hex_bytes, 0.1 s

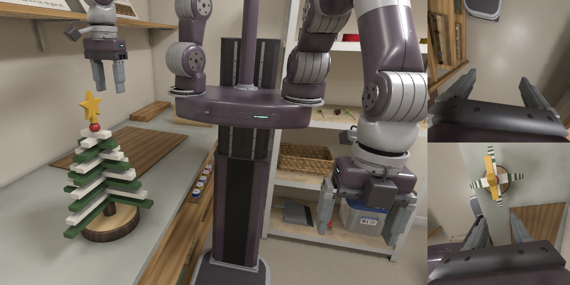R -278 133 678, -1 100 0, -97 0 26, 50. L 243 291 323, 0 100 0, 98 0 -21, 94. Base. Camera 531, 1 39 92, 100 -2 0

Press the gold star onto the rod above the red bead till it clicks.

7557D97B780080080078D800800800800800800000800800800
